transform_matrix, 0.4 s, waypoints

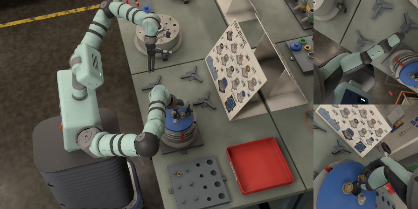R 496 -128 1030, 0 0 -100, 100 -7 0, 24, tips 13 21 104, 18 58 106, 3 58 105. L 419 112 1112, -21 -89 -41, 9 -44 89, 71, tips 101 -4 42, 19 -89 104, 4 -85 108. Base. Camera 246 -1158 2545, 8 59 -80, 97 -23 -7
right matrix: 0.072 0.997 0.000 0.496 0.997 -0.072 -0.003 -0.128 -0.003 0.001 -1.000 1.030; gripper: 0.024; thumb: 0.013 0.021 0.104; index: 0.018 0.058 0.106; middle: 0.003 0.058 0.105
left matrix: 0.974 0.088 -0.208 0.419 -0.149 -0.439 -0.886 0.112 -0.169 0.894 -0.414 1.112; gripper: 0.071; thumb: 0.101 -0.004 0.042; index: 0.019 -0.089 0.104; middle: 0.004 -0.085 0.108
base: 0.000 0.000 0.000

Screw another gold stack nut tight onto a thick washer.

right matrix: 0.108 0.994 -0.001 0.496 0.994 -0.108 -0.003 -0.128 -0.003 -0.001 -1.000 1.030; gripper: 0.014; thumb: 0.013 0.026 0.104; index: 0.018 0.051 0.105; middle: 0.003 0.053 0.105
left matrix: 0.974 0.088 -0.208 0.419 -0.149 -0.439 -0.886 0.112 -0.170 0.894 -0.414 1.112; index: 0.019 -0.090 0.104; middle: 0.004 -0.086 0.107
